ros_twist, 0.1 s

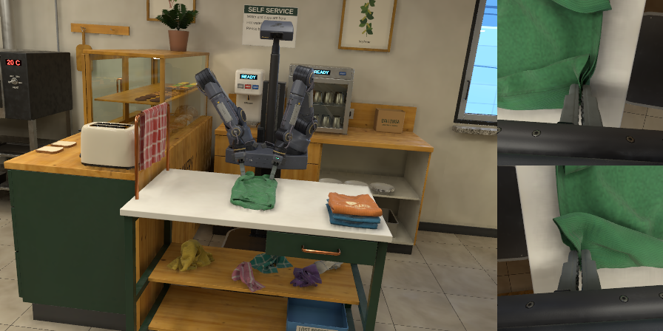R 355 -95 802, 14 22 -97, 99 4 16, 4. L 347 52 802, 16 -20 -97, -99 -4 -15, 3. Base. Camera 2509 166 1452, -96 -11 -27, -13 99 6

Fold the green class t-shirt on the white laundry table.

right_twist: {linear: {x: -0.009, y: 0.002, z: 0.060}, angular: {x: -0.01, y: 0.09, z: 0.00}}
right_gripper: {position: 0.003}
left_twist: {linear: {x: -0.011, y: -0.001, z: 0.061}, angular: {x: 0.00, y: 0.00, z: 0.00}}
left_gripper: {position: 0.001}
cmd_vel: {linear: {x: 0.000, y: 0.000}, angular: {z: 0.00}}
